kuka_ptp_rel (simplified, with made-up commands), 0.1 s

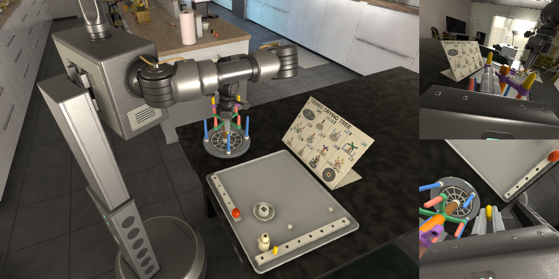R joints 91 29 -112 124 -72 -11 58, 406 -200 1055, 0 0 -100, -82 -58 0, 14. L joints 44 15 -46 55 -54 37 16, 589 -8 1079, 5 -100 0, -100 -5 0, 0. Torso joints 935. Base. Camera -272 -827 1753, 52 57 -64, 71 -70 -5

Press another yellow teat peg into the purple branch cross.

R: PTP_REL {A1 2.76, A2 -2.60, A3 -1.17, A4 -2.90, A5 1.60, A6 3.19, A7 -0.34}
R: GRIP(0.0)
L: PTP_REL {A1 0.01, A2 0.00, A3 -0.06, A4 -0.12, A5 0.00, A6 0.11, A7 -0.08}
L: GRIP(0.4)
